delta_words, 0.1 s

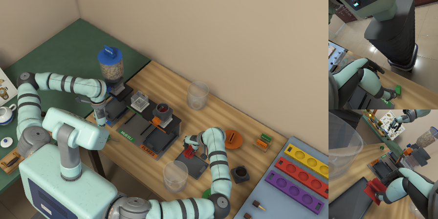R 107 1372 795, 0 100 0, -83 0 56, 10, tips 14 26 104, 18 49 105, 3 49 105. L -301 1306 883, -22 95 23, -40 -30 86, 35, tips 13 -6 105, 13 -71 105, 5 -37 63. Base. Camera 1478, -1 80 60, 100 1 0

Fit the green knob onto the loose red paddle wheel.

R right 0 tipaway 0 close 10t502517495i498487495m500493497 L down 25 near 1 tipaway 3 cw 12 close 2t500499500i500501500m500501501 B500500500
